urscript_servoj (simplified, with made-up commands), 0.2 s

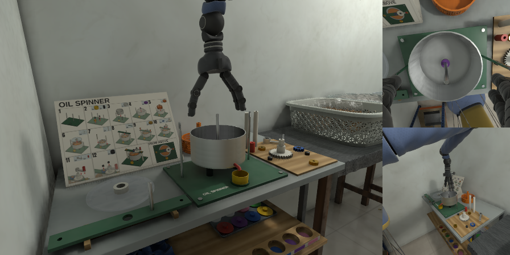R joints 109 26 -116 99 -71 18 -76, 769 -96 228, -7 2 -100, -53 -85 2, 152, tips 0 -89 177, 15 87 179, -15 87 179. Torso joints 738. Base. Camera 348 505 353, 65 -72 -25, -75 -66 -4
servoj([1.8996, 0.4496, -2.0189, 1.7279, -1.2352, 0.3150, -1.3296])
rq_move(0)
set_thumb([0.000, -0.089, 0.177])
set_index([0.015, 0.087, 0.179])
set_middle([-0.015, 0.087, 0.179])
set_torso([0.738])
set_base([0.000, 0.000, 0.0000])

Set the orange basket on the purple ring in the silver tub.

servoj([1.8924, 0.4475, -2.0345, 1.6844, -1.2339, 0.3124, -1.3711])
rq_move(31)
set_thumb([0.000, -0.078, 0.177])
set_index([0.015, 0.077, 0.178])
set_middle([-0.015, 0.076, 0.178])
set_base([0.000, 0.000, 0.0002])
